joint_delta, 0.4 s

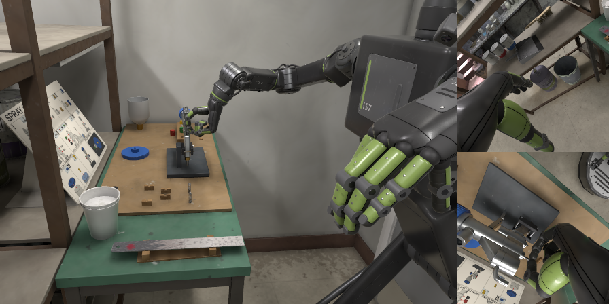R joints 33 65 -35 118 -131 79 45, 505 -361 173, 92 -9 -38, -38 1 -92, 0, tips 19 38 107, 20 52 108, 6 45 62, -10 42 56, -22 41 51. L joints 53 111 -31 130 98 -67 30, 334 386 352, 0 0 -100, -100 0 0, 96, tips 15 12 123, 21 -106 124, 4 -106 125, -13 -107 122, -28 -104 102. Torso joints 453. Base. Camera 559 648 534, -17 -90 -40, -98 17 4

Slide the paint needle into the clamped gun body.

R493512506496509488492500t502507496i501493495m500499501r500500500l501500501 B500500500
